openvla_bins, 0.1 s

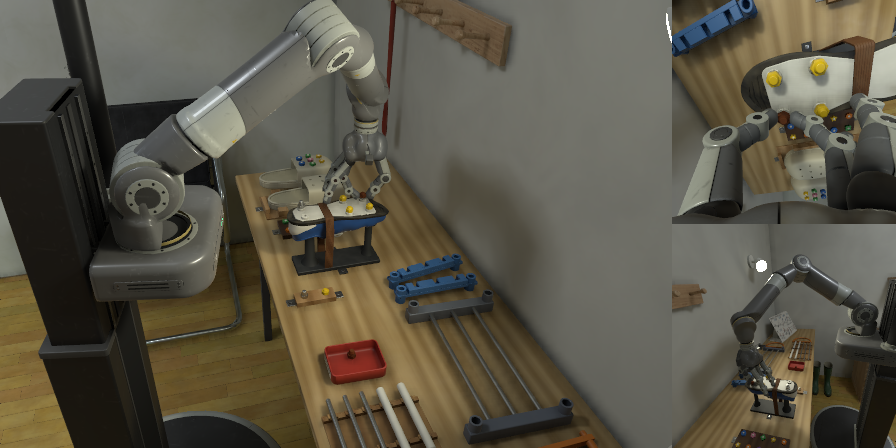R 70 -85 1511, -2 84 54, -100 0 -2, 14, tips 0 -20 176, 30 94 176, 0 17 178, -30 95 176. Base. Camera 937, 2 -84 -54

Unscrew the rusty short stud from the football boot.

128 128 128 127 155 144 33 128 127 128 128 128 128 128 130 128 128 128 128 128 128 128
